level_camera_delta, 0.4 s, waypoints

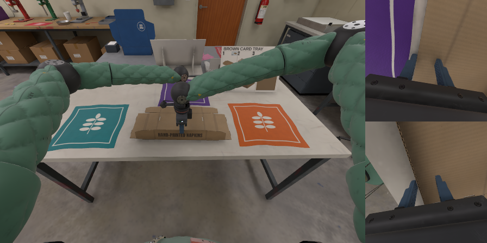R -4 523 472, 0 100 4, 2 -4 100, 40. L -11 572 690, 0 100 -8, -2 -8 -100, 40. Base. Head 0 45. Camera 587, 0 71 70, 100 0 0

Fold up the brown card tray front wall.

R500505480496500500499 L500500500500499500499 B500500500 E500499
